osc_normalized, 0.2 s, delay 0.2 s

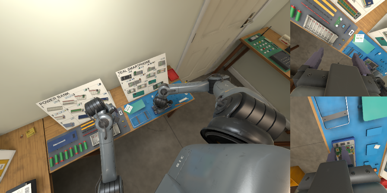R 274 -309 48, 0 0 -100, 90 -45 0, 21. L 462 -30 241, 0 0 -100, 0 -100 0, 94. Base. Head -52 66. Camera 196 -47 902, 25 -32 -91, -79 -62 0

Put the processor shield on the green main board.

[0.229, -0.167, -0.010, 0.000, -0.002, -0.160, 0.47, 0.000, 0.000, 0.000, 0.000, 0.000, 0.000, -1.00, 0.000, 0.000, 0.000, 0.000, 0.000]
